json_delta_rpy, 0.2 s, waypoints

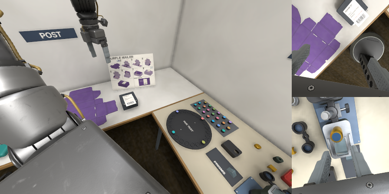R 401 -322 1016, 0 0 -100, -87 48 0, 38. L 372 529 1269, 0 0 -100, 0 -100 0, 110. Base. Head 37 44. Camera 116 49 1465, 58 44 -69, 60 -80 0

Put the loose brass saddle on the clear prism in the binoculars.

{"right": {"position": {"x": 19.8, "y": -8.1, "z": 9.7}}, "left": {"position": {"x": -0.3, "y": 0.4, "z": -0.1}}}
